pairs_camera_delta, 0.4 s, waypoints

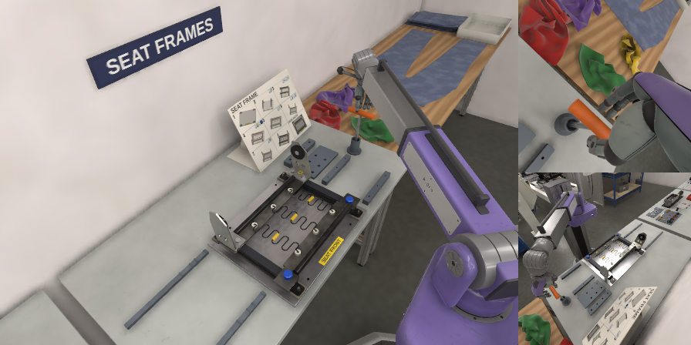R 410 -266 1405, -5 89 46, 56 -36 75, 38, tips 15 21 122, 21 74 123, 4 74 123, -12 73 120, -27 72 108. Base. Camera 999, -4 -73 -68

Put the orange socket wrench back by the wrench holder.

position x=+0 y=-3 z=-3 grip=+3 thumb thumb_x=+0 thumb_y=-2 thumb_z=+1 index index_x=+0 index_y=+2 index_z=+0 middle middle_x=+0 middle_y=+3 middle_z=+0 ring ring_x=+0 ring_y=+4 ring_z=+0 little little_x=+0 little_y=+6 little_z=-1 | base forward=+0 left=+0 turn_left=+0.0
